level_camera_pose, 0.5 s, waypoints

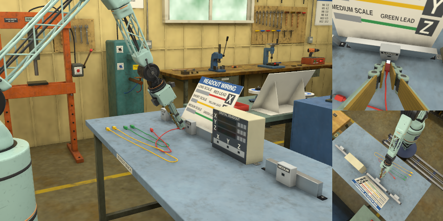R 66 471 1642, 45 85 28, 46 5 -88, 15. Base. Camera 537, 0 24 97, 100 1 0
R517618661545585528546505412015 B500500500

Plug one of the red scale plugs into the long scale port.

R520618662545585529547505412000
